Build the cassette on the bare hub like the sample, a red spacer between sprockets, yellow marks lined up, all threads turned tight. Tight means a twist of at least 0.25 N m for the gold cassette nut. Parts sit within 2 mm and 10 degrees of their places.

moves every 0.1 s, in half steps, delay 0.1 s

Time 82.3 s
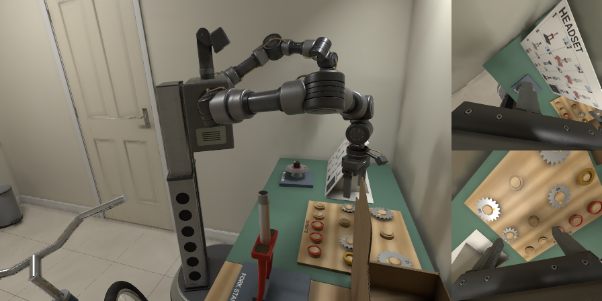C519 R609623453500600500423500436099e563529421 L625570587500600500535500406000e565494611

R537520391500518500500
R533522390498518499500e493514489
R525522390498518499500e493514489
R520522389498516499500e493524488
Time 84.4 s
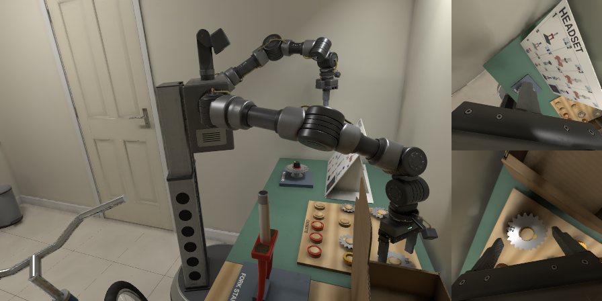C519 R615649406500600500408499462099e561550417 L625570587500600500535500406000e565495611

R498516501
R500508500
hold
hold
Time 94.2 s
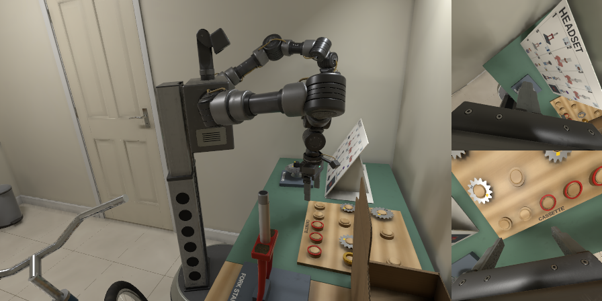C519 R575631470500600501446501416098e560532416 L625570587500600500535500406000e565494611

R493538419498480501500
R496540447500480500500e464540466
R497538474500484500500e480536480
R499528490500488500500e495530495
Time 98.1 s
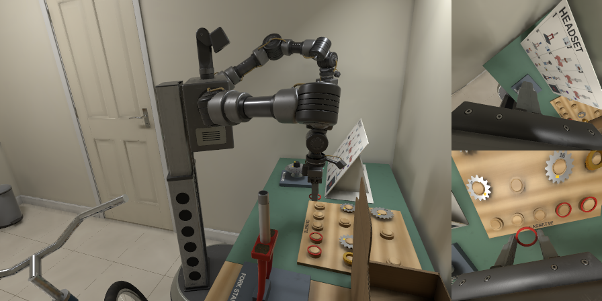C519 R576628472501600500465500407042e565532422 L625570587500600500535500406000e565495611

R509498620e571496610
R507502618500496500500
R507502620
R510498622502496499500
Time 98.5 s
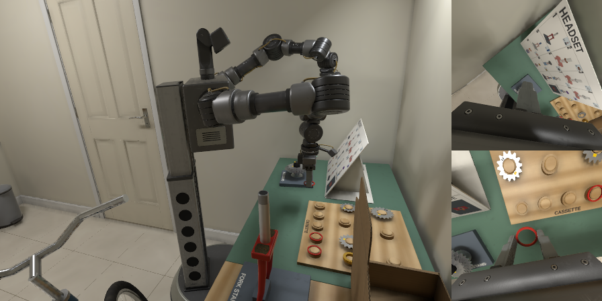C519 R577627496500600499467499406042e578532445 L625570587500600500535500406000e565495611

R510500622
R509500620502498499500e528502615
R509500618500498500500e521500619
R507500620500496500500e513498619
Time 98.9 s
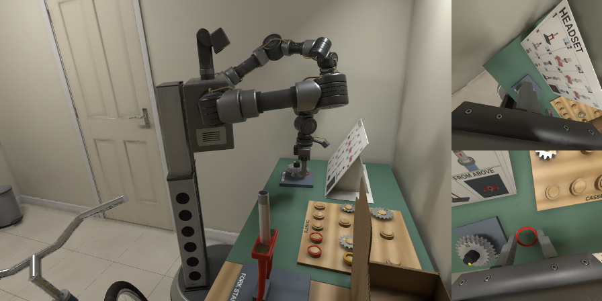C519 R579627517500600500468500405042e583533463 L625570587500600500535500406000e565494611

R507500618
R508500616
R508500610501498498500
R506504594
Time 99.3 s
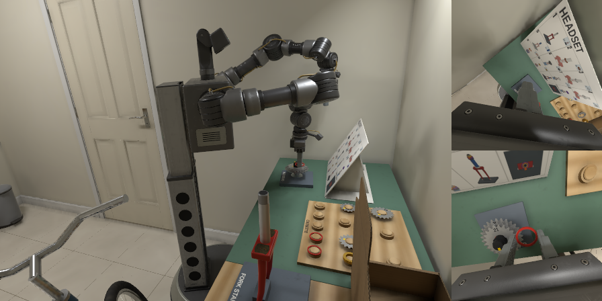C519 R581628545500600499470499405042e584534492 L625570587500600500535500406000e565495611

R504508569502496499500
R503510543
R504512522
R502510508
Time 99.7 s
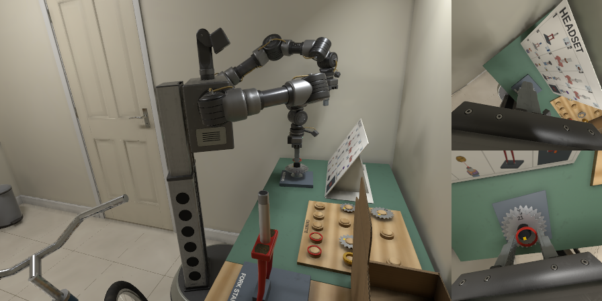C519 R581629557500600500472500404042e583536501 L625570587500600500535500406000e565495611

R501506502
hold
hold
hold
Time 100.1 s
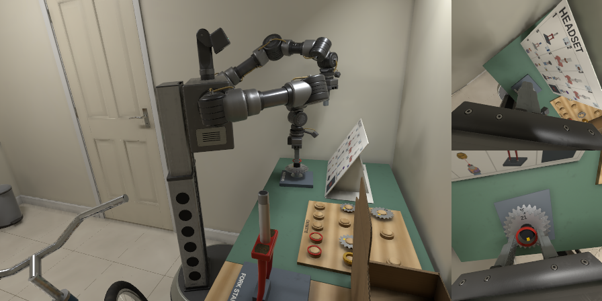C519 R582630558500600500472500404042e582537502 L625570587500600500535500406000e565495611

hold
R499500498
R498504499
R498508499
R498512499
R500512500498500499500
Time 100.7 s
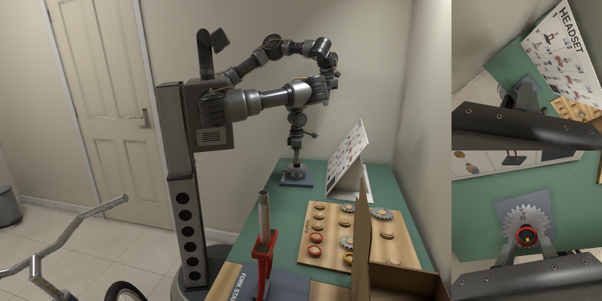C519 R581632558500600500472500404042e582538502 L625570587500600500535500406000e565495611

R500512500
R500512500
R499512498
R499512498
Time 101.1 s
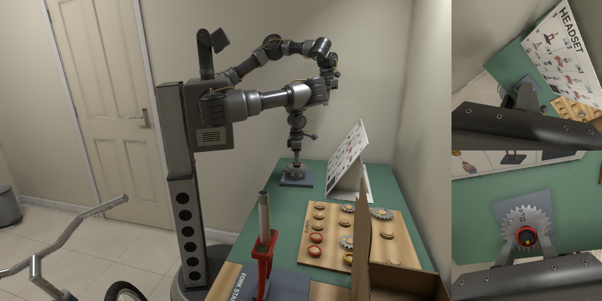C519 R581634558501600499472499404042e582539503 L625570587500600500535500406000e565495611

R500512500
R500512500
R500512500
R500510500
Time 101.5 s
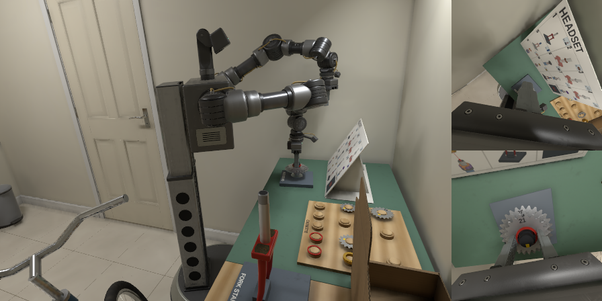C519 R581637558500600499472499404042e582542504 L625570587500600500535500406000e565495611

hold
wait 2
R500500500500500500540
R500500500500500500540
R500500500500500500540
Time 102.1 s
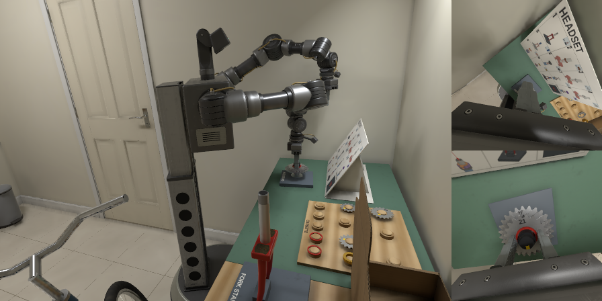C519 R582638558501600499472499404042e582542504 L625570587500600500535500406000e565495611

R499500498500500500534
hold
R498500501
hold
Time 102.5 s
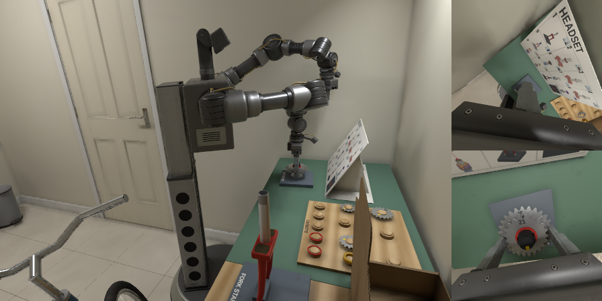C519 R582638558500600499472499404087e582542504 L625570587500600500535500406000e565495611

hold
R501490496
R506464484500498500500
R513442461
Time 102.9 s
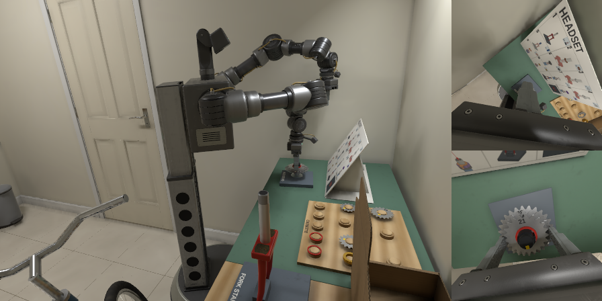C519 R581636557500600499472499404087e582540502 L625570587500600500535500406000e565495611

R520444428500496500500e511448425
R526460402501496502500e511456400
R528474389501496502500
R525478386500494500500
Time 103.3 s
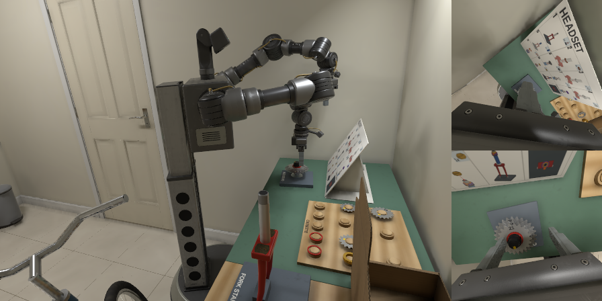C519 R586626542500600500475500403087e584531484 L625570587500600500535500406000e565494611

R524476388500494500500
R522474387500494500500
R519476385500492500500
R520478387500492500500e473476398
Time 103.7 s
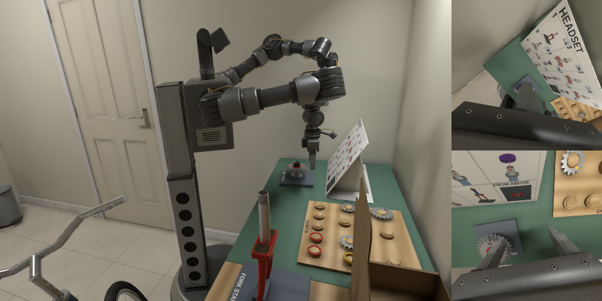C519 R591622522500600500478500402087e583528466 L625570587500600500535500406000e565494611

R523484386499492502500e469478407
R527488385499492502500
R532498388500492500500
R537508391500492500500
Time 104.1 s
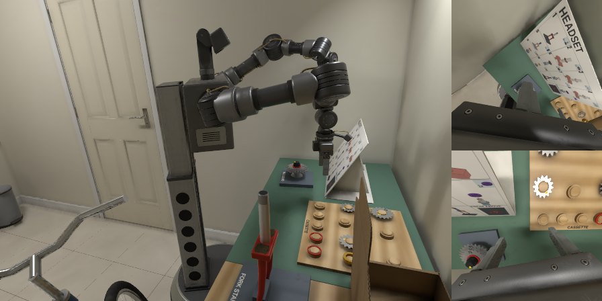C519 R595619498500600500484500401087e577524446 L625570587500600500535500406000e565495611

R548520394500492500500
R559526404500492500500
R573534416499492498500
R585538432499492498500e512520513
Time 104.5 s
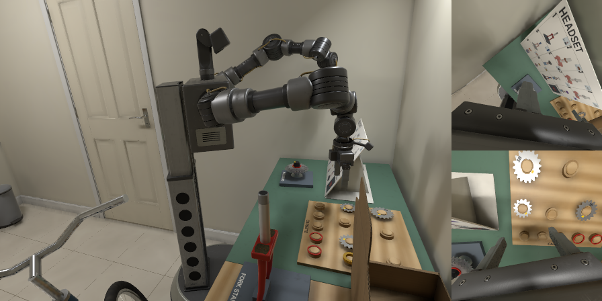C519 R607623475499600501490501400087e571529432 L625570587500600500535500406000e565495611

R596542450498492501500
R603544466498492499500
R604548487499494498500
R595550500499494498500
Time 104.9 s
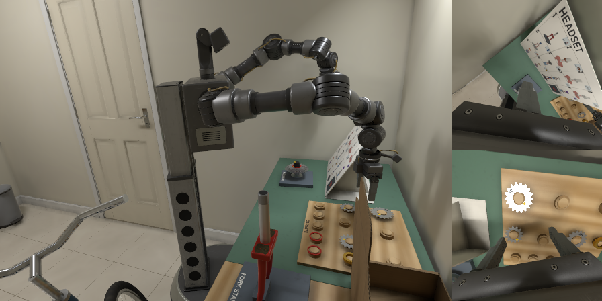C519 R624630465499600501495500400087e576533439 L625570587500600500535500406000e565494611

R569548509499494498500
R540544512e516556560
R519534507499496498500
R507524504
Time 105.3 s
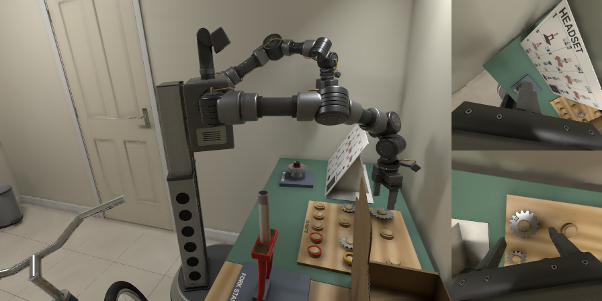C519 R638640465499600501499501400087e582544455 L625570587500600500535500406000e565494611

hold
hold
hold
hold
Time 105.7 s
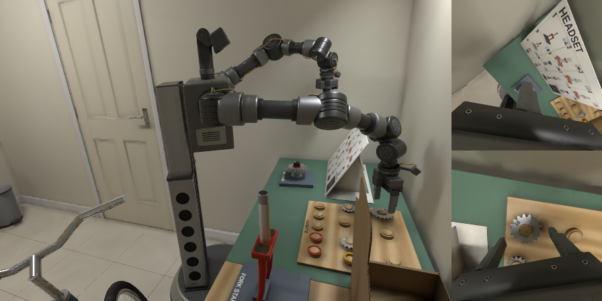C519 R639643466500600501500501400087e582548458 L625570587500600500535500406000e565494611

hold
R499518502
R497536505
R498540507
R501530504
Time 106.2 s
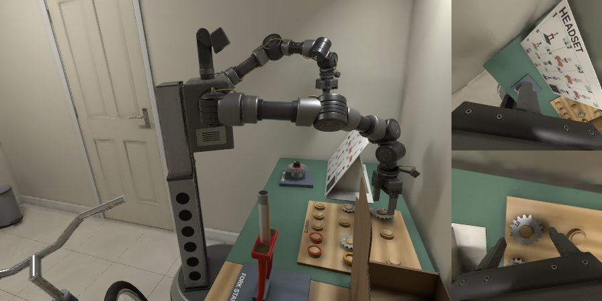C519 R639647467500600501500501400087e583552460 L625570587500600500535500406000e565494611

R500522500
R498516501498502499500
R500508500
R501502502500500500500
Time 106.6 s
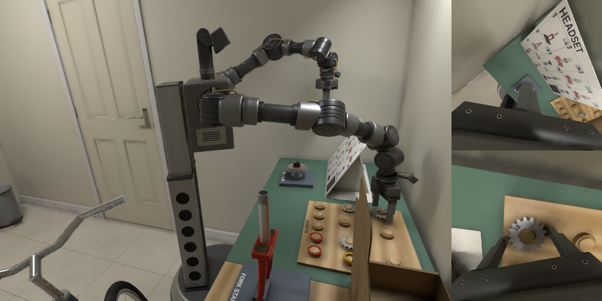C519 R639652467500600500500500400087e583554461 L625570587500600500535500406000e565494611

hold
hold
R500498500
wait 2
R500498500
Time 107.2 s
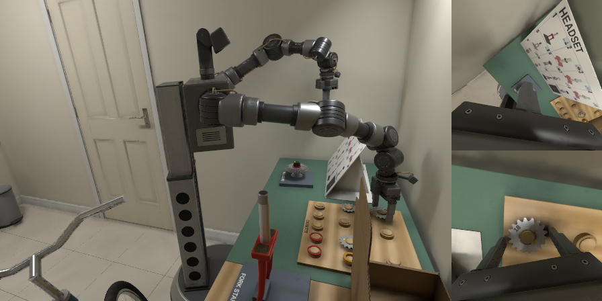C519 R639652467500600500500500400087e583555461 L625570587500600500535500406000e565494611

hold
hold
hold
R500500500500500500476
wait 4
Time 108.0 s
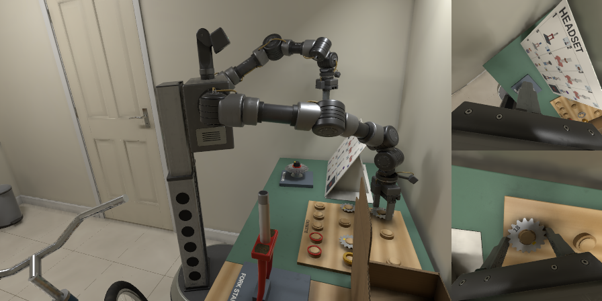C519 R639652467500600500500500400075e583555461 L625570587500600500535500406000e565494611

hold
R498486501
R498464501500504500500
R489438497500506500500
R473418493500510500500
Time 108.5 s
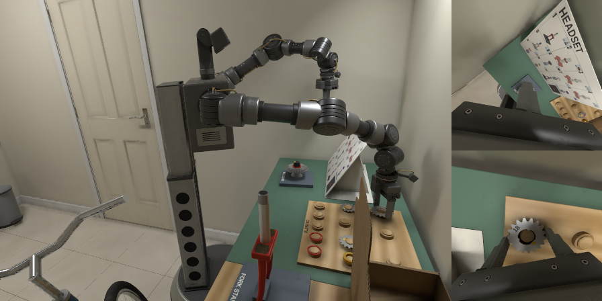C519 R639647467500600500498500400075e582549458 L625570587500600500535500406000e565494611

R454408490500512500500
R433414489501514502500
R417424493501516502500
R408434506501516502500
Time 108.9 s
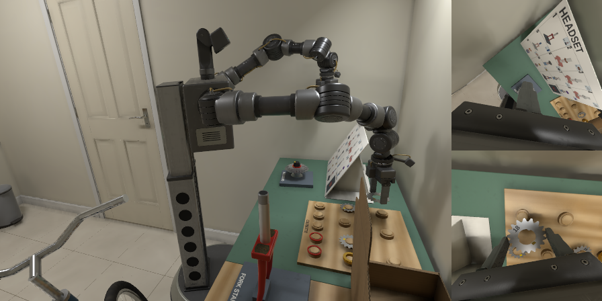C519 R631632465501600500491500400075e578538444 L625570587500600500535500406000e565494611

R409440524501516502500e464456443
R417444547501518502500e476446473
R429446567501520502500e489448497
R441450582501520502500e502448524
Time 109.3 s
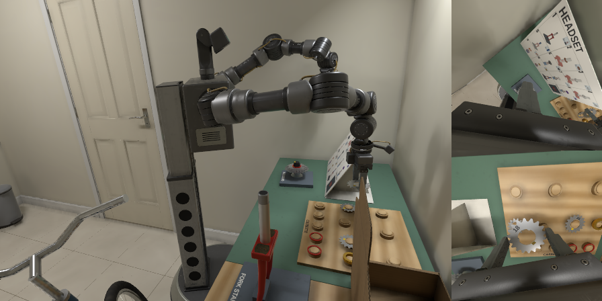C519 R612618471501600500478500403075e570525432 L625570587500600500535500406000e565494611

R452458593501520502500e514454544
R458468600501522502500e522466558
R462482605501522502500e528484565
R464494607501524502500e530494573
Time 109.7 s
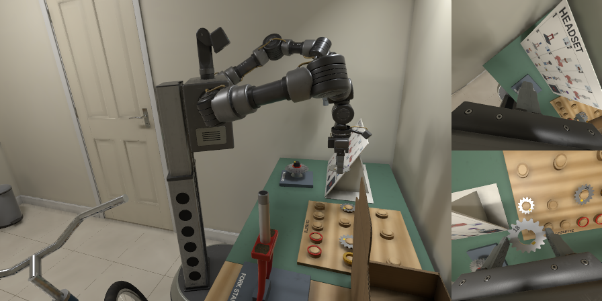C519 R603610487501600500465500406075e572519439 L625570587500600500535500406000e565494611

R466506606500524500500
R466520606500522500500
R467530602500522500500
R467536602500522500500
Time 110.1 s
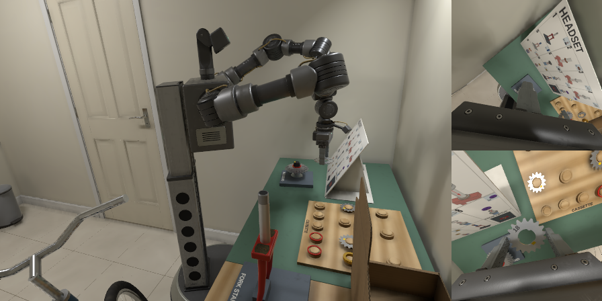C519 R596611509500600499450500413075e579519455 L625570587500600500535500406000e565494611

R467540600502520499500
R466544598502518499500
R466544598500518500500
R469540599500518500500e506532600
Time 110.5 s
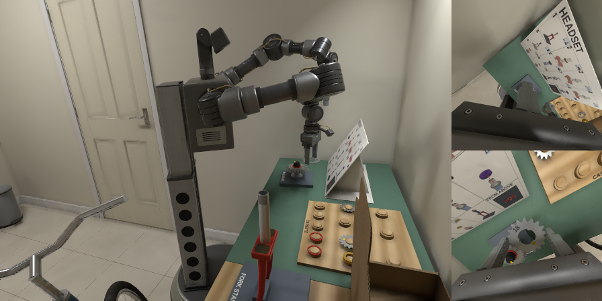C519 R588621531500600500437500422075e584529478 L625570587500600500535500406000e565494611

R472534598500516500500
R477528593502514499500
R484522579502514499500
R490516556502514499500
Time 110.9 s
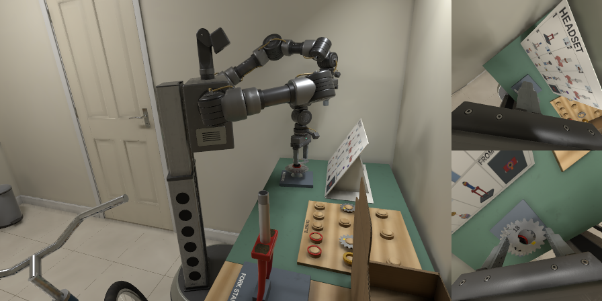C519 R582627551500600500429500430075e583535497 L625570587500600500535500406000e565494611

R497512534500512500500
R499512519500508500500
R498510509
hold
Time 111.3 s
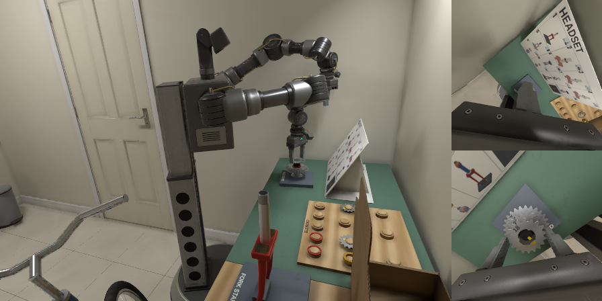C519 R582630558500600500424500435075e582537502 L625570587500600500535500406000e565494611

hold
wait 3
R500502500
R500504500
R498508499
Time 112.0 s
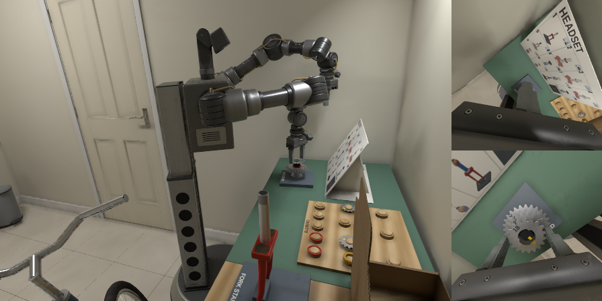C519 R582631558500600500424500435075e582538502 L625570587500600500535500406000e565494611

R498510499
R500512500500502500500
R500512500
R498512501
